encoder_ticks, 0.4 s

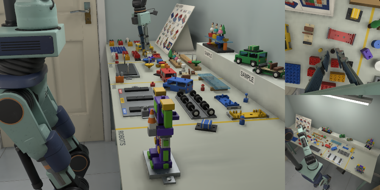R joints -55 76 -5 35 1 62 31, 480 576 62, 13 5 -99, 39 -92 0, 25. Torso joints 403. Base. Camera 229 -1120 349, 13 94 -32, 99 -14 -1
1420,2910,1986,2451,2059,2752,2402,25,403,0,0,2048

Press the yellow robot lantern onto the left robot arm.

1421,2952,1987,2434,2059,2725,2405,25,403,0,0,2048
